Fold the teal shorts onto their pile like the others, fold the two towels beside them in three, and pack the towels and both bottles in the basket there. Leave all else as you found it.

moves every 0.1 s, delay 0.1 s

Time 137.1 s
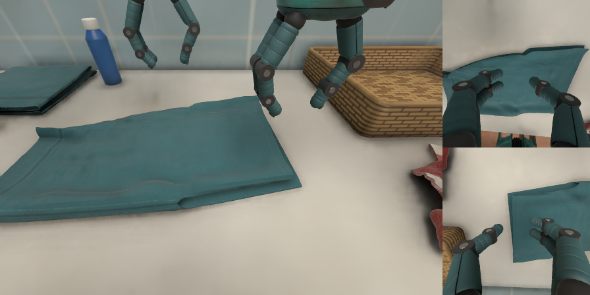C542 R521528304500600500401500488044t500469646i512530647m488530646e592470283 L473528344500600500599500512043t500531645i512470646m488470646e427451287 E500542

R483500500 B500482500
R482500500 B500482500
R483500500 B500483500
R482500500 B500483500
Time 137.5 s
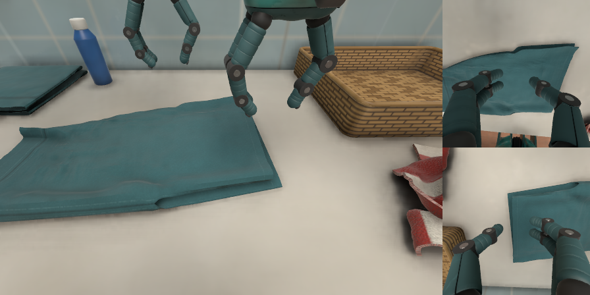C542 R514528304500600500401500488044t500469646i512530647m488530646e586470285 L473528344500600500599500512043t500531645i512470646m488470646e426451287 E500542

R482500500 B500483500
R483500500 B500483500
R483500500 B500483500
R483500500e484497504 B500483500
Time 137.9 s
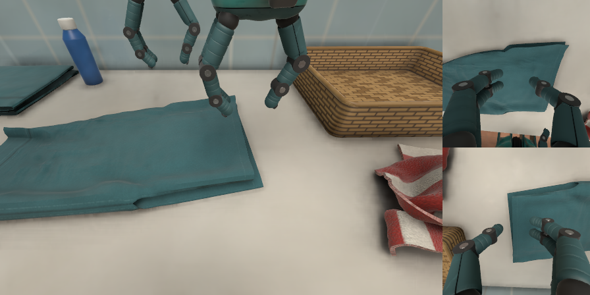C542 R507528304500600500401500488044t500469646i512530647m488530646e579471287 L473528344500600500599500512043t500531645i512470646m488470646e426451287 E500542

R483500500 B500484500
R484500500 B500485500
R484501499 B500485500
R485500500 B500485500
